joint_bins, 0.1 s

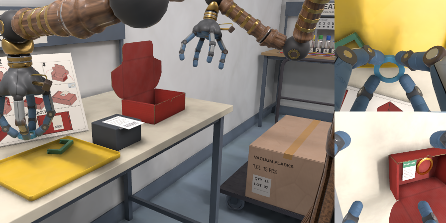R joints 65 27 -71 120 52 -116 -11, 547 -203 1059, 0 34 -94, 71 66 24, 159, tips 0 -89 179, 89 0 179, 0 89 179, -89 0 179. L joints 66 60 -87 73 60 -84 -40, 691 565 944, 0 1 -100, -68 73 0, 44, tips 0 25 179, 26 -1 178, 0 -39 179, -36 0 179. Torso joints 532. Base. Camera -103 1083 1264, 52 -80 -29, -84 -54 0

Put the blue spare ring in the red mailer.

128 128 128 128 128 128 128 208 128 128 128 128 128 128 128 128 128 128 128 128 128 127 127 134 126 126 133 38 128 128 128 128 128 128 128 128 128 128 128 128 128 128 128 128
